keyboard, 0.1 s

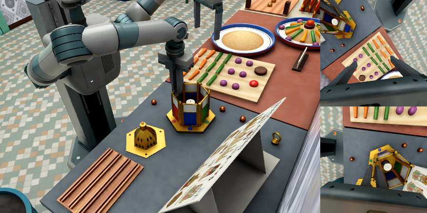R 14 676 840, 0 100 0, 80 0 -60, 14. L 156 553 1078, 0 100 0, -48 0 88, 128. Base. Camera 794, -5 67 74, 100 8 0

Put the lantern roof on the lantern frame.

R> r7
